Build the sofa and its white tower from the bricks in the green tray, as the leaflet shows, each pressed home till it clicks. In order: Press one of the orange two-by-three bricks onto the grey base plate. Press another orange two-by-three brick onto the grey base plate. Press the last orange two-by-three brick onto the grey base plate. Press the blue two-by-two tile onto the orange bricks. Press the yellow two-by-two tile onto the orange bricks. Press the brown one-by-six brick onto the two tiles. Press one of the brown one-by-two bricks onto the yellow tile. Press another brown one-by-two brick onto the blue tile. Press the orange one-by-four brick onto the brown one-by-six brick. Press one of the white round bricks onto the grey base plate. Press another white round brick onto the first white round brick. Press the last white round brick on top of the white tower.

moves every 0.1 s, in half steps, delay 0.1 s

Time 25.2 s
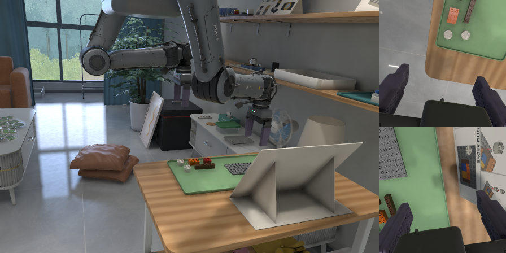C518 R569595504500600500535500406094e516531431 L494575550500600500535500406094e416530507

hold
B500500504
B498502513
B496503525
B495504537
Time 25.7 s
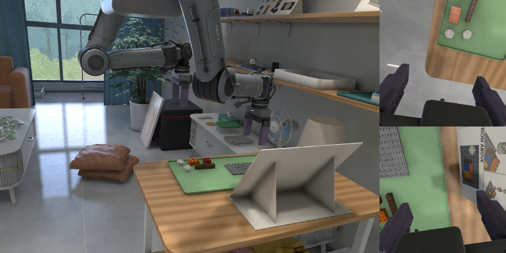C518 R566595509500600500539500408094e516531434 L490575552500600500539500408094e413530506

B494505549
B493507558
B492508565
B491508570
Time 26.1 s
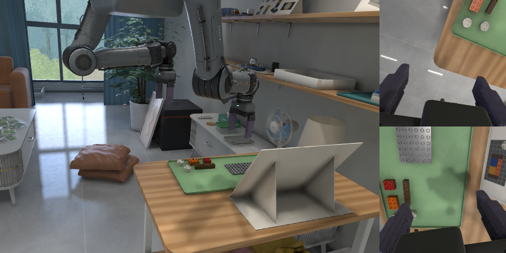C518 R554595525500600500552500415094e516531442 L472575556500600500552500415094e405530500

B490508573
B490508574
B490508573
B491507569
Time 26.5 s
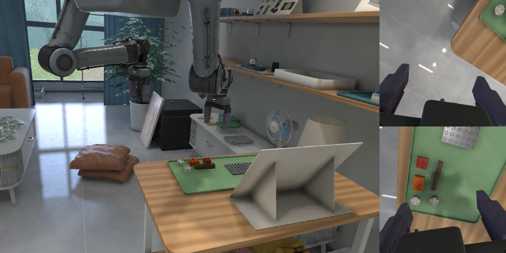C518 R528595547500600500572500430094e511531459 L441575557500600500572500431094e389530484

B492507563
B493506555
B494505545
B495504534
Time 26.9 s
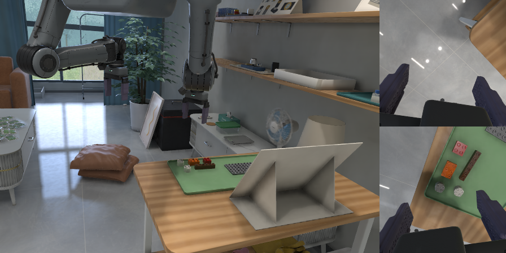C518 R509595558500600500582500443094e507531467 L421575553500600500582500443094e383530475

B497503523
B499501511
B501500507
B504500514
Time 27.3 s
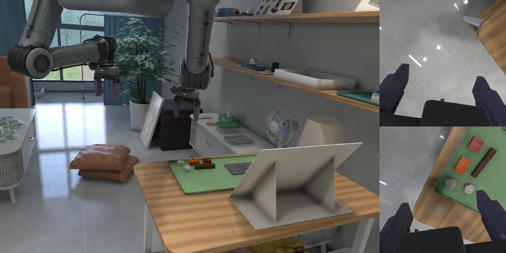C518 R501595561500600500585500448094e505531471 L414575551500600500585500448094e380530469

B506500528
B509499541
B511499552
B513499560
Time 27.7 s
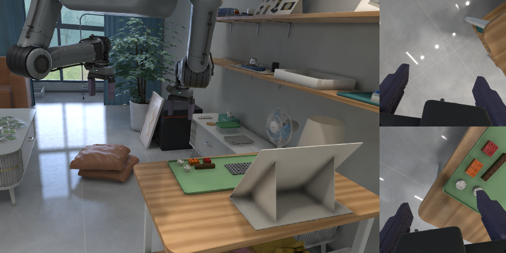C518 R491595570500600500591500459094e505531481 L406575550500600500591500459094e381530464

B515500567
B516500571
B517500573
B517499574
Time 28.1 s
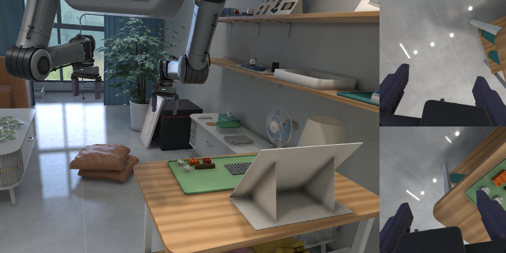C518 R469595583500600500598500479094e502531499 L391575545500600500598500479094e385530456

B516499571
B514500566
B513500560
B511499551
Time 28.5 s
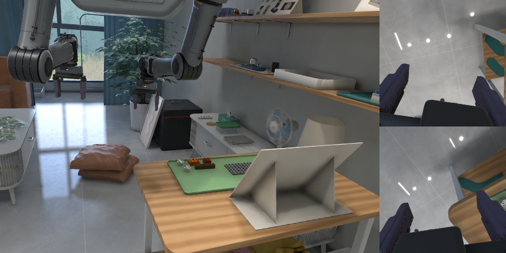C518 R446595590500600500600500500094e496531516 L377575537500600500600500500094e390530449

B509499541
B507500529
B504500517
hold
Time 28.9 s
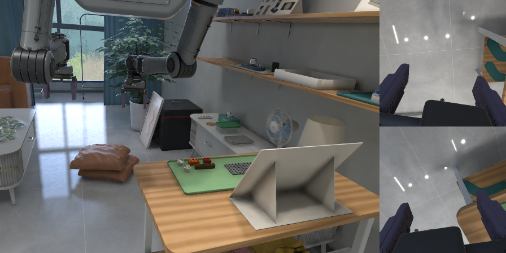C518 R436595592500600500600500509094e493531522 L372575533500600500600500509094e393530446

hold
hold
hold
hold
hold
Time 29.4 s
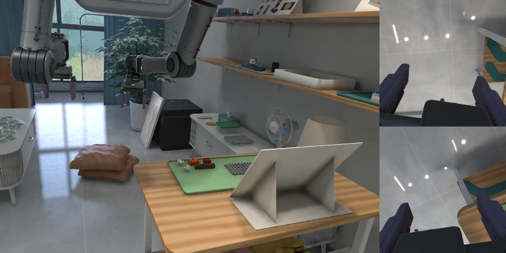C518 R436595592500600500600500510094e492531522 L372575533500600500600500510094e393530446

R503500499500502500500
R506500496500510500500
R516502494499522502500
R524502491498534504500
R534502486497548503500
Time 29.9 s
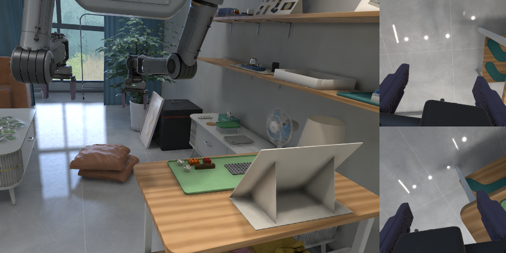C518 R439595591498600500600501493094e494532519 L372575533500600500600500510094e393530446

R545502482497560503500
R555500478495568502500
R567500472495578502500
R576498470495586502500
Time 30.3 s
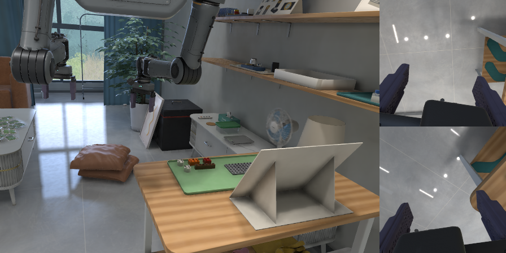C518 R449595587496600497587502451094e497535513 L372575533500600500600500510094e393530446

R586496463494592499500
R594492460493598497500e538510433
R600490456493600497500
R608484451493604495500
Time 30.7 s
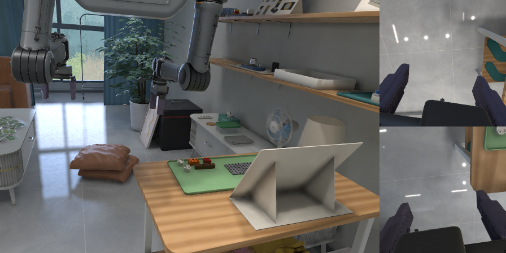C518 R471593578494600497523498403094e507538495 L372575533500600500600500510094e393530446

R605480448493602495500e540500428
R598474449496596494500e535496430
R592470448496590494500e535492434
R585468450498584495500e534488441
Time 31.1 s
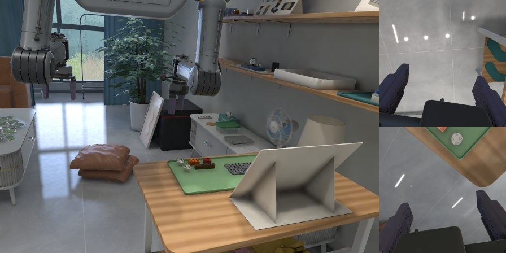C518 R491589567495600498458496409094e513538483 L372575533500600500600500510094e393530446

R577466453499578493500e534486447
R568466458499568493500e531486454
R557470464500556496500e526486461
R543474471502546496500e521488468
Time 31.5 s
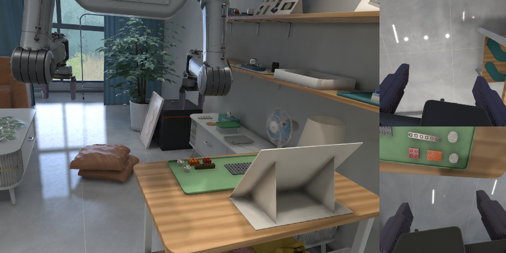C518 R509580556498600499413498450094e521534468 L372575533500600500600500510094e393530446

R531480479502534496500e517490477
R522486485499522497500e513494486
R512492492499512497500
hold
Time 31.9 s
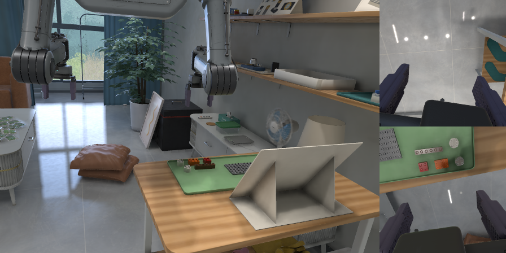C518 R514577553500600500405500468094e524532464 L372575533500600500600500510094e393530446

hold
hold
R498504499 L500504500
R500512500e496512500 L500512500e500512500
R500522500e496524500 L500522500e500524500
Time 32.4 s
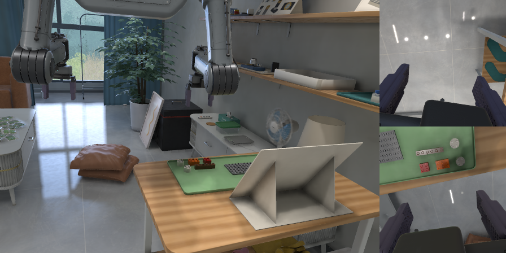C518 R514577553500600500405500468094e524533464 L372576533500600500600500510094e393531446

R500530500e498534499 L500530500e498534499
R500538500e500538500 L500536500e500538500
R500546500e498540499 L500546500e503540499
R500550500e496540498 L500550500e504540500
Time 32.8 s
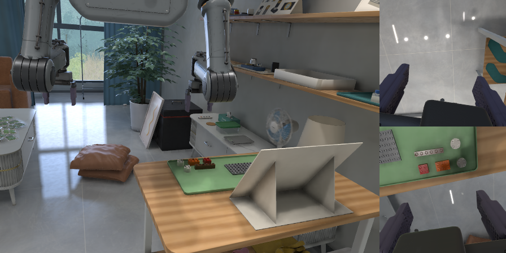C518 R514585553500600500405500468094e524541464 L372583533500600500600500510094e394539446

R500546500e498540499 L500544500e502540501
R500542500e500540500 L500542500e500540500
R500542500e500540500 L500542500e500540500
R500538500e500540500 L500538500e498540499
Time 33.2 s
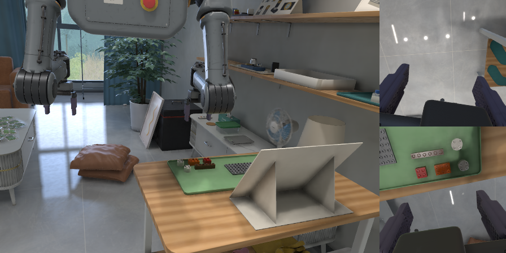C518 R514594553500600500405500468094e523548464 L372592533500600500600500510094e394546446

R500538500e500540500 L500538500e500540500
R500538500e502540501 L500538500e500540500
R500540500e500540500 L500540500e500540500
R500538500e500540500 L500540500e500540500
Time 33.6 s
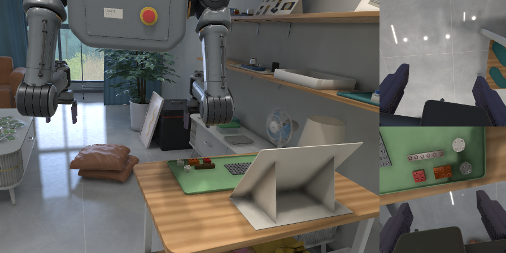C518 R514603553500600500405500468094e523557464 L372601533500600500600500510094e394555446

R500540500e500540500 L500540500e500540500
R500540500e500540500 L500538500e500540500
R500540500e500540500 L500540500e500540500
R500540500e500540500 L500542500e500540500
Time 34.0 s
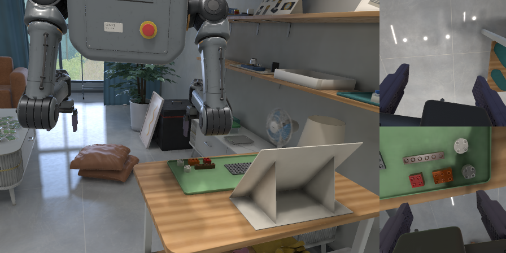C518 R514613553500600500405500468094e523568464 L372611533500600500600500510094e394566446

R500540500e500540500 L500542500e500540500
R500540500e500540500 L500538500e500540500
R500538500e500540500 L500536500e500540500
R500538500e500540500 L500538500e500540500
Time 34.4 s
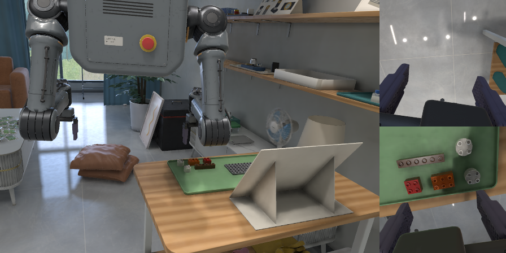C518 R514622553500600500405500468094e523577464 L372620533500600500600500510094e394575446

R500540500e500540500 L500542500e500540500
R500540500e500540500 L500542500e500540500
R500540500e500540500 L500540500e500540500
R500536500e502540501 L500536500e498540499
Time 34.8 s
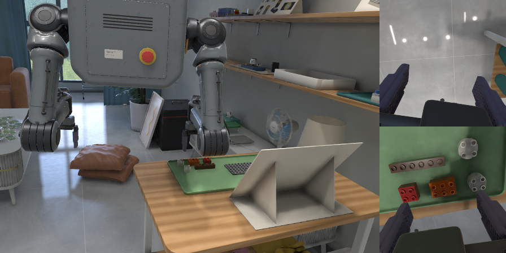C518 R514631553500600500405500468094e523586464 L372630533500600500600500510094e394584446

R500528500e504540502 L500528500e496540500
R500518500e504530502 L500518500e496530500
R500510500e502514501 L500508500e497514501
Re500502500
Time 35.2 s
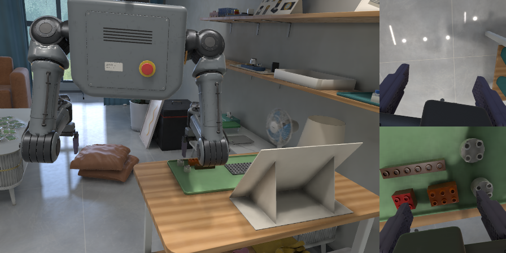C518 R514636553500600500405500468094e524592464 L372635533500600500600500510094e393590446

hold
hold
R500500500500500500468
hold
hold
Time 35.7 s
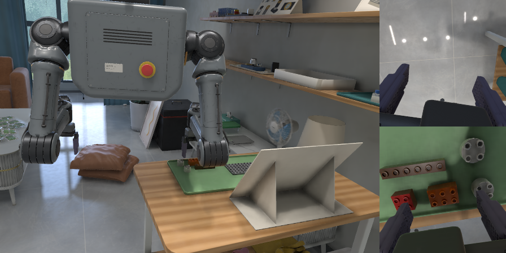C518 R514637553500600500405500468094e524593464 L372635533500600500600500510094e393591446

hold
hold
hold
hold
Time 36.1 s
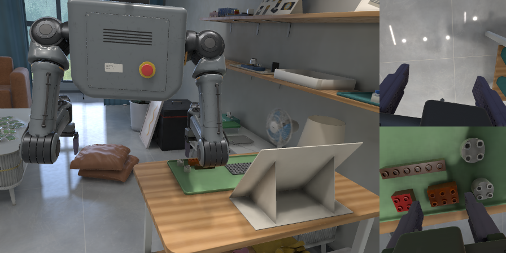C518 R514637553500600500405500468062e524593464 L372635533500600500600500510094e393591446

R498514499
R498532499499498502500
R499538497
R498532499
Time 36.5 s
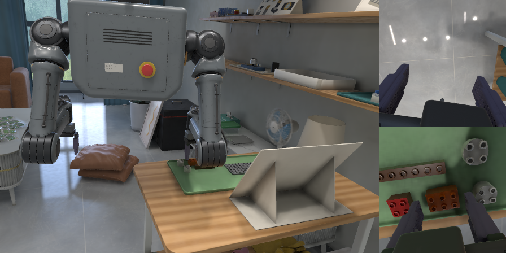C518 R514642553499600499406499467062e521593463 L372635533500600500600500510094e393591446

R500520500
hold
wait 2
R500500500500498500460
R500500500500498500460
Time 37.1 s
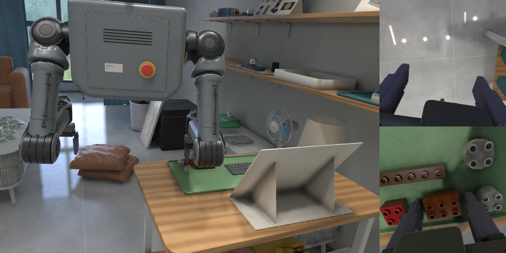C518 R514645553500600500406499467062e520593463 L372635533500600500600500510094e393591446

R500500500500500500460
R500500500500500500460
R500500500500500500490
R500500500500500500490
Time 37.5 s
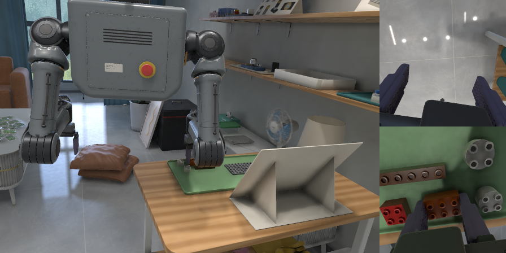C518 R514645553500600500406499467047e520593463 L372635533500600500600500510094e393591446

R500496500500500500490
R503482499501498498500
R507464499501488498500
R520452498500466500500
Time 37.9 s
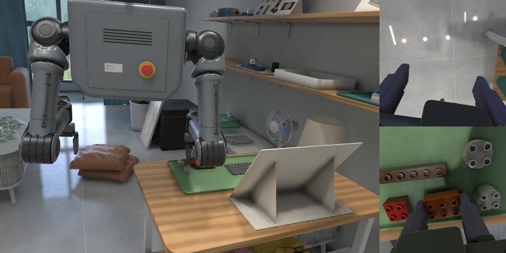C518 R514642553500600500406500465047e522593463 L372635533500600500600500510094e393591446

R537450496500448500500
R556462492500440500500
R575478489500440500500
R584494488500440500500
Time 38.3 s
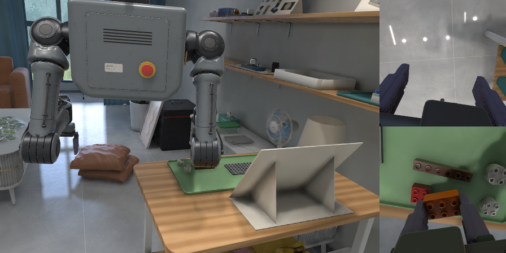C518 R525632551500600500427500431047e518592462 L372635533500600500600500510094e393591446

R585504491499440497500
R583510490499440497500
R583516490500440500500
R578520490500440500500
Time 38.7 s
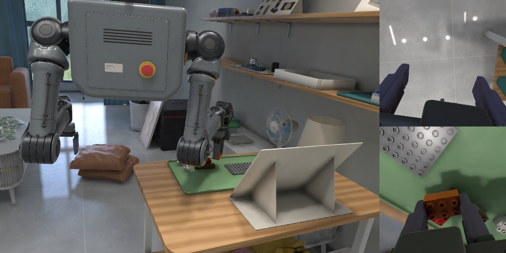C518 R543633549500600500466500406047e508594466 L372635533500600500600500510094e393591446

R573520492501440498500
R562520492501438498500
R548520495499442497500
R529518497499456497500
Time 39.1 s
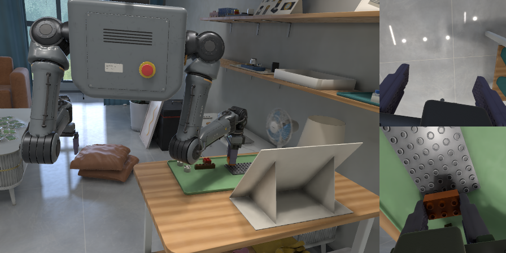C518 R558638547499600500512500401047e502596476 L372635533500600500600500510094e393591446

R516512498501470498500
R507506499
R502502501500496500500
hold
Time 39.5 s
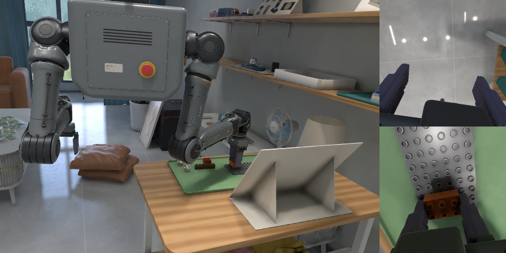C518 R561640546500600500530500405047e502596479 L372635533500600500600500510094e393591446

hold
R497506501
R497510501500498500500
R497510501
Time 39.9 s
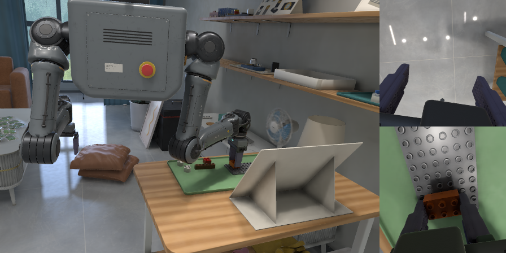C518 R561641546500600500531500405047e502596479 L372635533500600500600500510094e393591446

R500508500
R500510500
R501516498
R499522497
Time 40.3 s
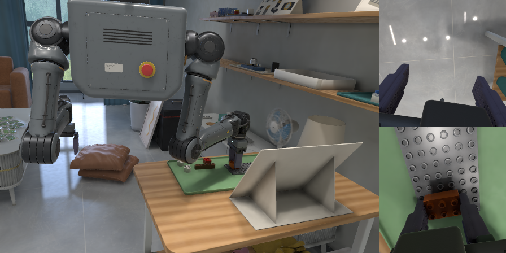C518 R561642547501600500531500405047e502596478 L372635533500600500600500510094e393590446

R497524497
R496520498
R496518498
R496510498
R498504499
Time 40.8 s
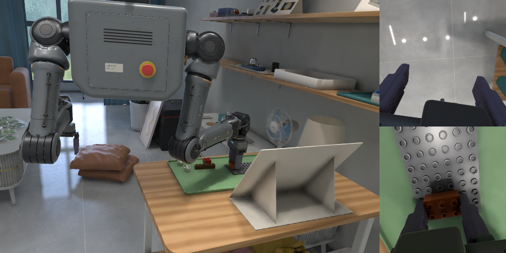C518 R561643547500600500531500405047e501596478 L372635533500600500600500510094e393590446

R498502499
hold
hold
R500502500500500500515
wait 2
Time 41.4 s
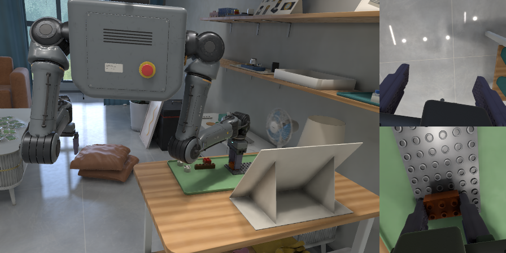C518 R561643547500600500531500405047e501596478 L372635533500600500600500510094e393591446

hold
hold
hold
R500496500
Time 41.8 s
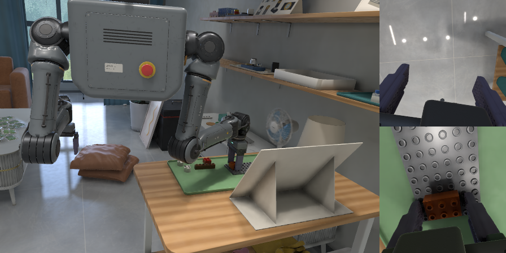C518 R561644547500600500531500405062e501596478 L372635533500600500600500510094e393591446

R504478502500502500500
R516458503500508500500
R546454509500530500500
R576460515500550500500
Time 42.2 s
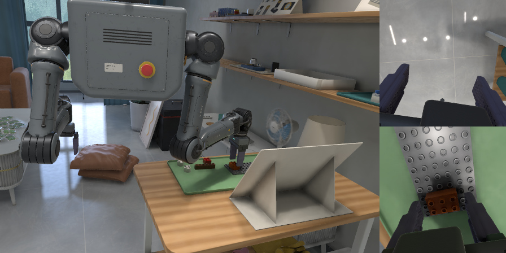C518 R563637547500600500526500403062e503597479 L372635532500600500600500510094e393591446

R597474518500558500500
R603486518500558500500
R603494518500558500500
R605500519500558500500
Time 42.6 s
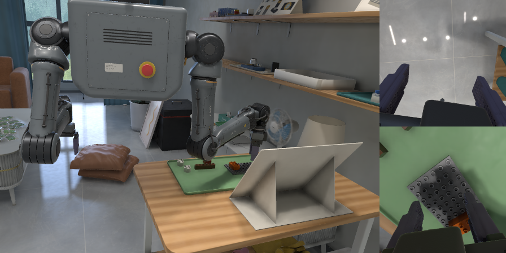C518 R588632552500600500476500403062e522598493 L372635533500600500600500510094e393591446

R605504519500558500500
R605504519500560500500
R605508519499560497500
R603510518499558497500
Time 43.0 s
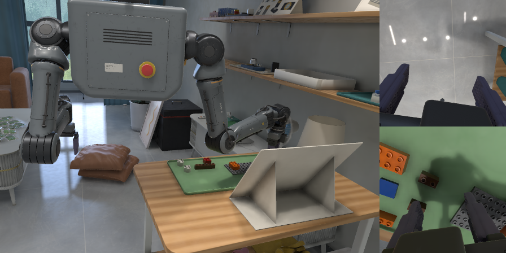C518 R611634556500600500435500424062e539594505 L372635533500600500600500510094e393591446

R591512516501558498500
R577514514501556498500
R552516510501546498500
R532514507501532498500
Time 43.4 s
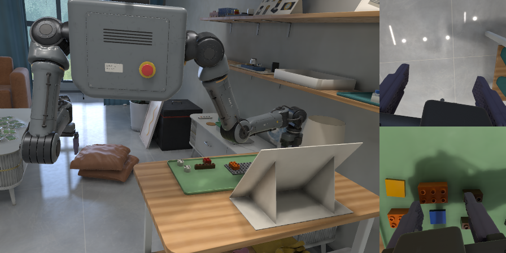C518 R628636559500600500410500456062e552587515 L372635533500600500600500510094e393591446

R513510501500516500500
hold
R500500500
hold
R500504500
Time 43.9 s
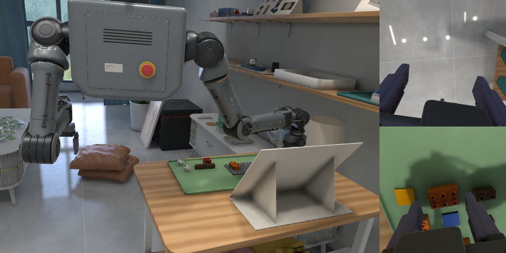C518 R630638559499600500407500463062e553586516 L372635533500600500600500510094e393591446

R497518501
R497532503
R497532503
R499524502
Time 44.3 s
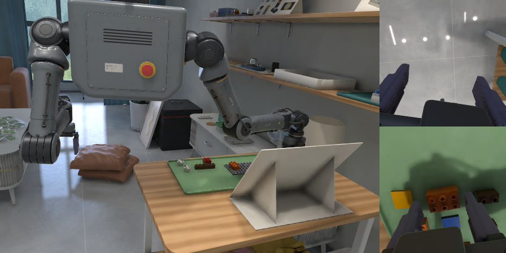C518 R630642560499600500407500463062e552586518 L372635533500600500600500510094e393591446

R500514500
hold
hold
hold
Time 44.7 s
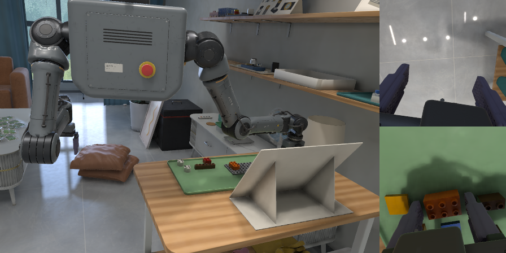C518 R629645560500600500407500463062e551586518 L372635533500600500600500510094e393591446

R500500500498500499460
R500500500498500499460
R500500500500500500460
hold
R500500500500500500460
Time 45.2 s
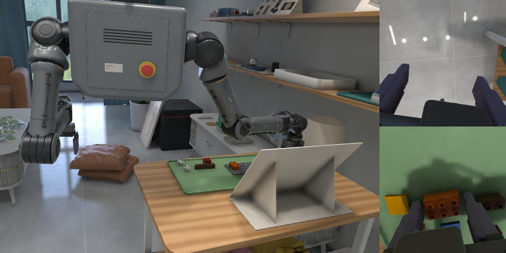C518 R629645560500600500407500463052e552586518 L372635533500600500600500510094e393591446

R500500500500500500490
R500488500500498500490
R498470499500496500490
R485454495500482500500
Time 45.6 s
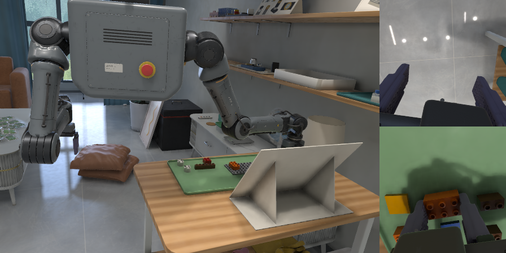C518 R629644560500600500407500462047e552586518 L372635533500600500600500510094e393591446

R460444491500460500500
R431452488500446500500
R413470484499442502500
R402484484499440502500e430532455
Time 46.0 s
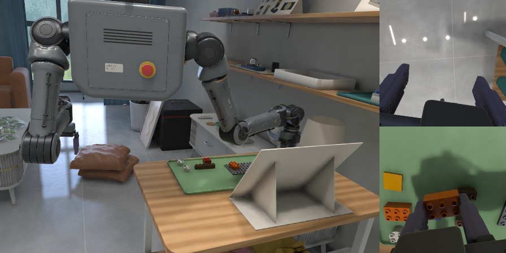C518 R619632558501600500424501435047e544592506 L372635533500600500600500510094e393591446

R401494483499440502500
R401502483499440502500
R401506483499442502500
R401510483499442502500
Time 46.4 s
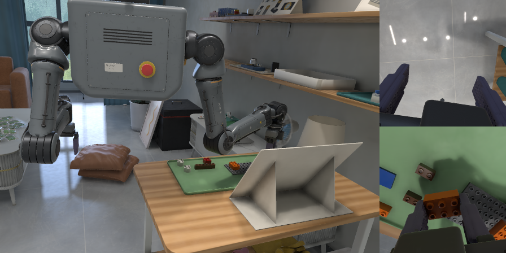C518 R599631554501600500456500410047e531596499 L372635533500600500600500510094e393590446

R401514483499440502500
R410516485499442502500
R425516487501442503500
R443514491501448503500
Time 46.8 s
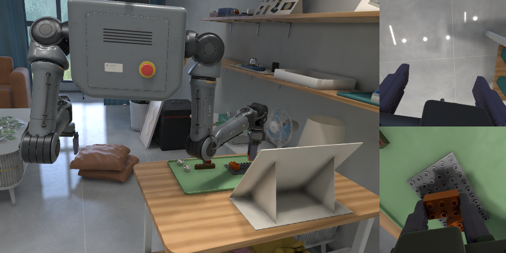C518 R576634550500600500505500400047e511598488 L372635533500600500600500510094e393590446

R461514494500460500500
R481512498500476500500
R494506499500490500500
hold
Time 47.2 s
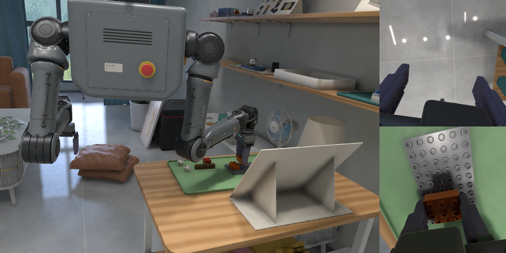C518 R569636549500600500531500405047e507598485 L372635533500600500600500510094e393590446

hold
hold
R501512498
R500522500
